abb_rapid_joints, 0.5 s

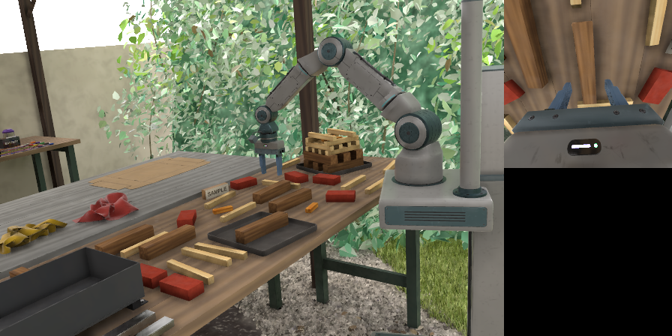R joints 27 43 11 90 -11 48 -81, 598 -188 99, 0 -1 -100, 94 -35 0, 64. Torso joints 548. Base. Camera 65 1641 585, 31 -92 -24, -95 -29 -9
MoveAbsJ [26.8,43.5,11.2,89.6,-10.8,48.2,-80.8], vmax, fine, tool0;
g_MoveTo 63.7;
Set_torso [548.3];
Set_base [0.0,0.0,0.0];

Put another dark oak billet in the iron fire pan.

MoveAbsJ [25.3,49.9,10.1,89.9,-12.2,41.3,-79.1], vmax, fine, tool0;
